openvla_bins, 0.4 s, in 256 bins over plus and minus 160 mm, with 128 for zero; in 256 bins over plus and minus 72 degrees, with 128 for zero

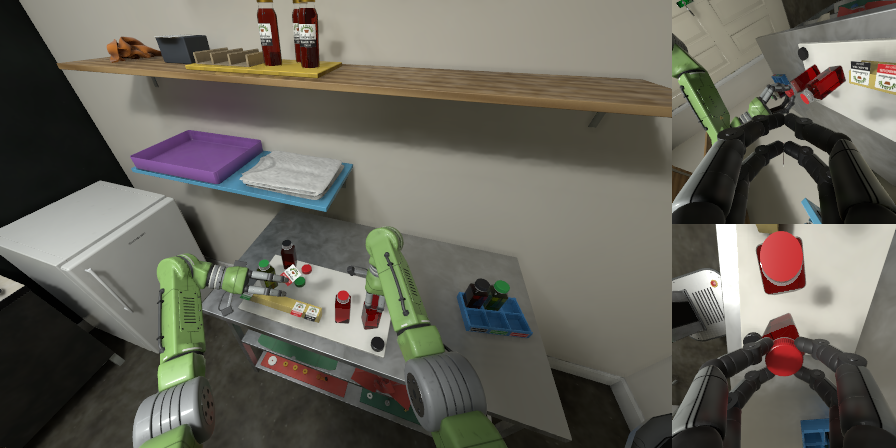R 120 239 769, 0 76 65, 21 -63 75, 22, tips 19 -19 145, 18 19 145, -18 19 145, -18 -18 146. L -148 172 675, 93 22 29, -33 24 91, 0, tips 18 7 146, 18 -6 146, -18 -6 146, -18 7 146. Base. Camera 829, 0 -76 -65

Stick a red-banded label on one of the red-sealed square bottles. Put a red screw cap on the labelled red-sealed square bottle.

128 83 89 128 129 128 13 128 128 128 128 128 128 128 128 128 128 128 128 128 128 128 128 128 128 0 128 128 128 128 128 128 128 128 128 128 128 128 128 128 128
